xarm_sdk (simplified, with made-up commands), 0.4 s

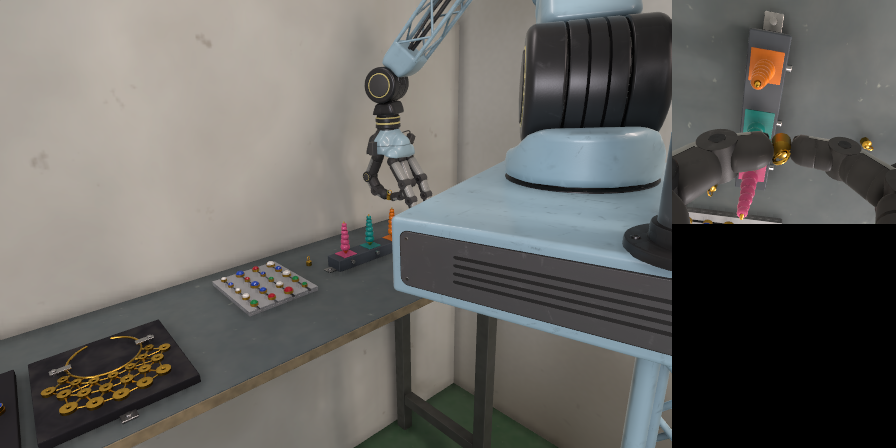R 551 -349 152, 1 -1 -100, -99 14 -1, 10, tips 0 -20 158, 30 95 176, 0 14 160, -30 99 175. Base. Camera -55 582 457, 62 -72 -31, -77 -63 -7
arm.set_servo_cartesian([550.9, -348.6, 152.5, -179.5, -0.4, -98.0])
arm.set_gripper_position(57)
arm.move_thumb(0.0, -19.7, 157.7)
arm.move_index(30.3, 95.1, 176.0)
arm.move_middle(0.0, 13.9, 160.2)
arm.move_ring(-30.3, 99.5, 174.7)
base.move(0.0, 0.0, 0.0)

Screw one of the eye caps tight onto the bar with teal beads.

arm.set_servo_cartesian([587.1, -309.2, 147.2, -179.5, 0.0, -92.0])
arm.set_gripper_position(0)
arm.move_thumb(0.0, -16.3, 156.4)
arm.move_index(30.3, 94.6, 176.3)
arm.move_middle(0.0, 8.0, 157.7)
arm.move_ring(-30.3, 97.5, 175.7)
